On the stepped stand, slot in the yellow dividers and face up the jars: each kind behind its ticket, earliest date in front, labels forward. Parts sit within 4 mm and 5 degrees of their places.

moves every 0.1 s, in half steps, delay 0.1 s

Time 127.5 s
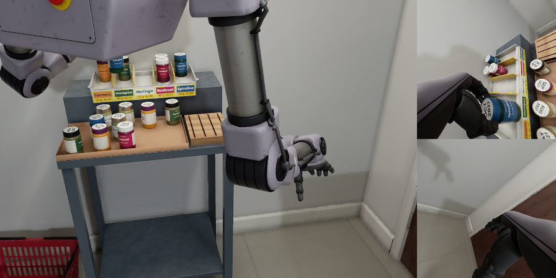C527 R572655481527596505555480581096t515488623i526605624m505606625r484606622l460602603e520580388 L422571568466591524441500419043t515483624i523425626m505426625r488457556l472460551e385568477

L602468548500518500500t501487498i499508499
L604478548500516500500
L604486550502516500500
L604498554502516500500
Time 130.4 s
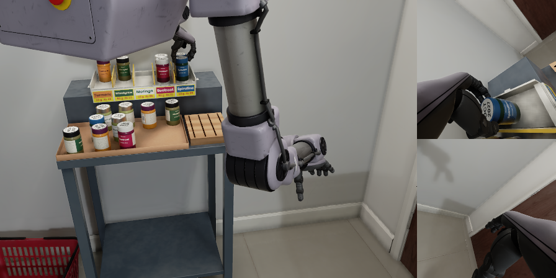C527 R572655481527596505555480581096t515488623i526605624m505606625r484606622l460602603e520580388 L473593606478593531417499444046t515485625i523424626m505424625r488457556l472460551e439546503

L500488500t500506500i501494500m500494500r500501503l500501502
L500476498t500504500r500501505l501502505
L498468490500494498500t500501500r500501505l501503506
L493470476500484498500r500501505l500502505
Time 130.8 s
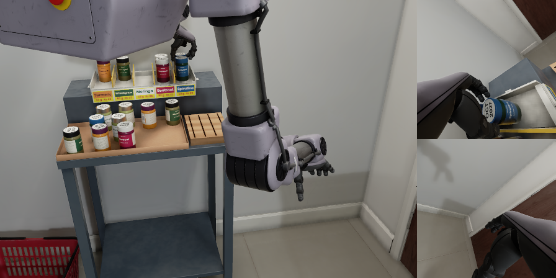C527 R572655481527596505555480581096t515488623i526605624m505606625r484606622l460602603e520580388 L473591606478593531417499444056t515490625i524418626m505419625r488458559l473461553e439546503

L480478461500476498500r500501505l500500504
L468488449498470498500r500501504
L451496438496466498500
L441504428496462496500r500501501l500500501
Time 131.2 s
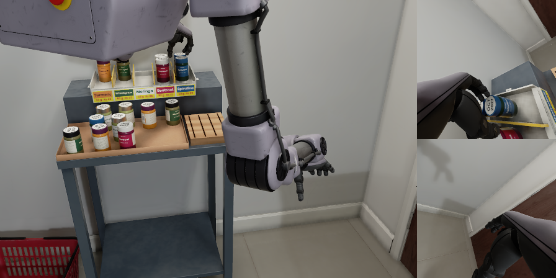C527 R572655481527596505555480581096t515488623i526605624m505606625r484606622l460602603e520580388 L470586599475593527426500432056t515489625i524417626m505418625r489459565l473462559e437555496

L431514421498460496500
L427518419498460498500
L425522417496458498500
L423524417496458498500
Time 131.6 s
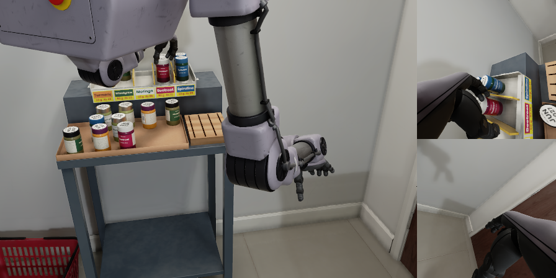C527 R572655481527596505555480581096t515488623i526605624m505606625r484606622l460602603e520580388 L456588583472594519448501415056t515489625i524417626m505418625r489460566l473462560e430567483

L420528415496458498500
L423530417498460498500
L423532417498458496500
L423532417498458496500
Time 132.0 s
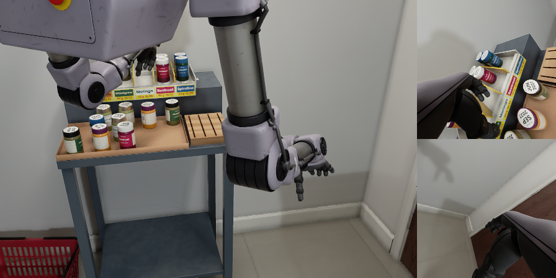C527 R572655481527596505555480581096t515488623i526605624m505606625r484606622l460602603e520580388 L440593565470595509474501403056t515489625i524417626m505418625r489460566l473462560e420576468

L423532419498460498500
L423534419498460498500
L423538419498458498500
L423538419500458496500
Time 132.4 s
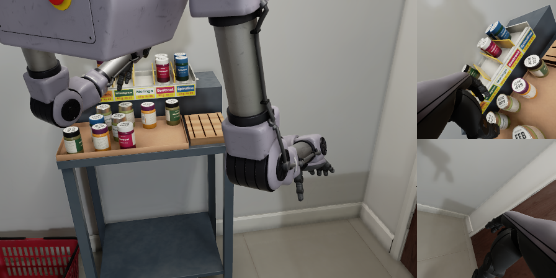C527 R572655481527596505555480581096t515488623i526605624m505606625r484606622l460602603e520580388 L425600548472596500503501400056t515489625i524417626m505418625r489460566l473462560e408580454

L421538419500458496500
L423538419500460498500
L427538423500460498500
L431538427500460498500
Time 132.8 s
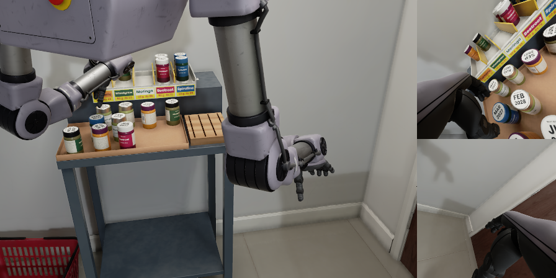C527 R572655481527596505555480581096t515488623i526605624m505606625r484606622l460602603e520580388 L409607531476597492532501405056t515489625i524417626m505418625r489460566l473462560e394580440

L437534435500462498500
L444530442500466498500
L456524456500472498500
L467518465500478498500
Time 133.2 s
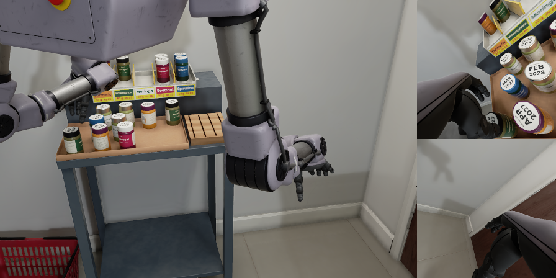C527 R572655481527596505555480581096t515488623i526605624m505606625r484606622l460602603e520580388 L396614517480597487556500417056t515489625i524417626m505418625r489460566l473462560e382576430

L483508483
L494502494500496500500
L500500500
hold
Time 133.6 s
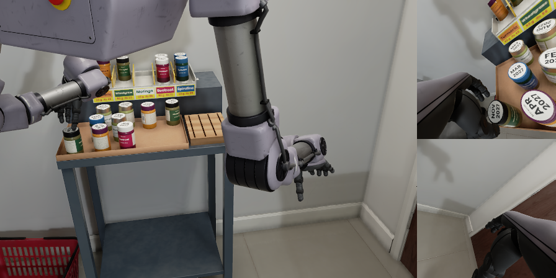C527 R572655481527596505555480581096t515488623i526605624m505606625r484606622l460602603e520580388 L392617512483597486564500423056t515489625i524417626m505418625r489460566l473462560e378574427

L500504500
L500516500
L500528502t500499500i500501500m500502500
L500532502t500495500i500504500m500505500
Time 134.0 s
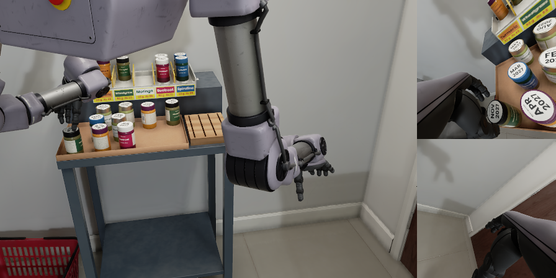C527 R572655481527596505555480581096t515488623i526605624m505606625r484606622l460602603e520580388 L392618512483597486564500423056t515489625i524417626m505418625r489460566l473462560e378575427

L500528500m500505500
L500516500t500495500i500505500m500505500
Lt500496500i499505500m500504500
Lt500496500i500505500
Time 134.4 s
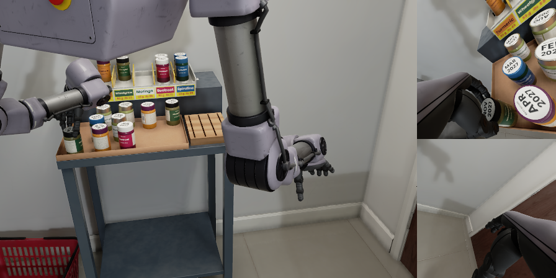C527 R572655481527596505555480581096t515488623i526605624m505606625r484606622l460602603e520580388 L392623512483597485564500423047t515485625i523422626m505423625r489460566l473462560e380575426

L500496500t501486498i500507499m500506499r500500499l500500499
L500484500t503472493i499513497m500512496r500500497l500500497
L500466500t503467490i499516496m500515494
L500448500500502500500t502474493i499513497m500513496r500500497l500500498
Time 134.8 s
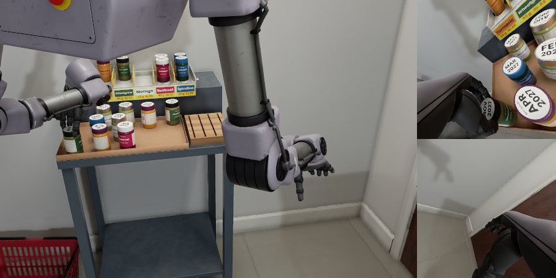C527 R572655481527596505555480581096t515488623i526605624m505606625r484606622l460602603e520580388 L392622512483597486564500423042t515482624i523424626m505425625r489460565l473462558e380575426

L500434500500506500500t502479495i499511498m500510497r500500497l500500498
L500428498500510500500t501482497i499509499m500508498l500500498
L502424500500512500500t501485497i499507498m500507498r500500497l500500498
L504426502500514500500t501488498i500506499m500506498l500499498
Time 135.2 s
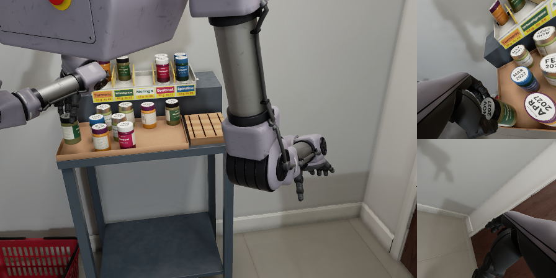C527 R572655481527596505555480581096t515488623i526605624m505606625r484606622l460602603e520580388 L392610512482598487561500421042t515482624i523424626m505425625r489460561l473462555e375573428

L508428506500516500500t501489499m500505499r500499497l500499498
L514434511498518500500l500499498
L519442519498520500500t501485498i499508499m500507498r500499498l500499498
L523450529500520500500t501484497m500508498r500499499
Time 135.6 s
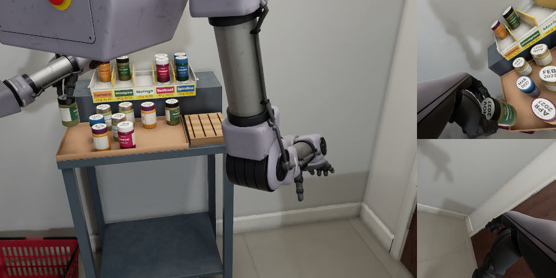C527 R572655481527596505555480581096t515488623i526605624m505606625r484606622l460602603e520580388 L393595513481598488552500415043t515483624i523424625m505425625r488459558l473461553e371572433

L523458535500522500500t501482497i499510499m500510498r500499499l500499499
L524466541500522500500r500498499l500499499
L520470545500526500500
L516474549500528500500t501484497i499509498m500509497
